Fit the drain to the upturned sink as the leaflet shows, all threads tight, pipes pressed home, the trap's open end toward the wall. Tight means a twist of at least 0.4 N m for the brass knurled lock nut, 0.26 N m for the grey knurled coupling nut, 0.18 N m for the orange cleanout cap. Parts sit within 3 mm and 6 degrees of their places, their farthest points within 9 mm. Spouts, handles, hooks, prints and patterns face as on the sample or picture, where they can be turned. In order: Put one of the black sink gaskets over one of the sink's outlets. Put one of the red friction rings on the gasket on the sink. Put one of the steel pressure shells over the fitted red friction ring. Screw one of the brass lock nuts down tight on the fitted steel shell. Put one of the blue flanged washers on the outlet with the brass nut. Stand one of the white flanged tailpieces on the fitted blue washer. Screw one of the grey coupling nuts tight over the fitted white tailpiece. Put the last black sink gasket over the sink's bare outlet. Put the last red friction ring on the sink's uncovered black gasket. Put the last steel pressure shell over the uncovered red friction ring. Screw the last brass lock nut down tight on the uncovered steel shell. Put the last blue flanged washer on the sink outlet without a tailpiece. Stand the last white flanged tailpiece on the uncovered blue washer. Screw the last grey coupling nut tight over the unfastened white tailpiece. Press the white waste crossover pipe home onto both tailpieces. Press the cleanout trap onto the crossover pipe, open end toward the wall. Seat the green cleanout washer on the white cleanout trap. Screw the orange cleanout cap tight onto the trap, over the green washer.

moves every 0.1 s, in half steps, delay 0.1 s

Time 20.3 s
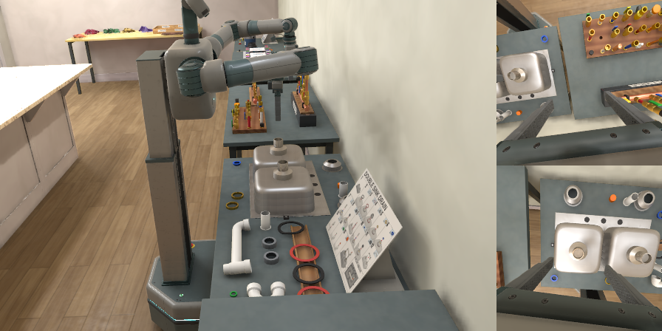C525 R533665752500600500493500400126e553584671 L554640838500600500499500600128e477580873

R501468383500524500500e509468386
R501478368500524500500e505478373
R502490360500524500500e500490367
R502500360499522501500e494496361
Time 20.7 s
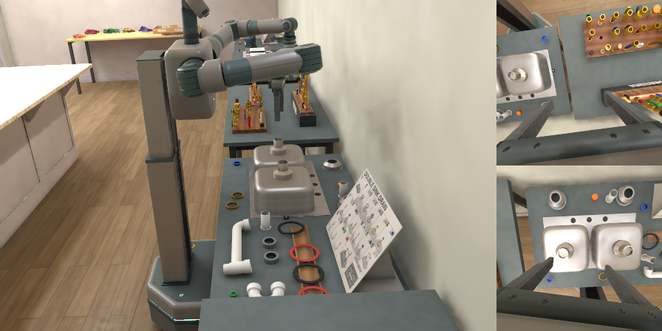C525 R534660733501600500480501402126e554579655 L554640837500600500499500600128e477580873

R500508358499522501500e486500364
R500514358499520501500
R502518360499520501500
R502524360499520501500
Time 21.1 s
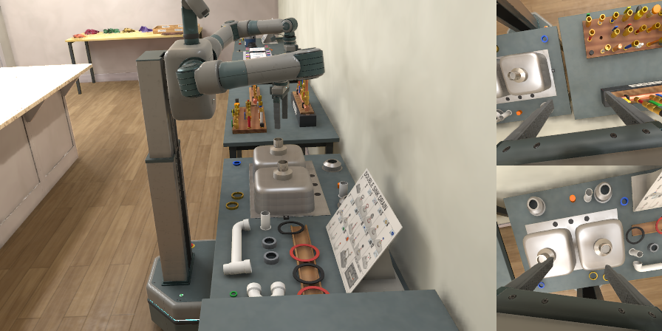C525 R534661710500600500468501405126e552579631 L554640838500600500499500600128e477580873

R500530361499520501500
R501534363500520500500e446522365
R501540366499520499500
R501544366499520499500
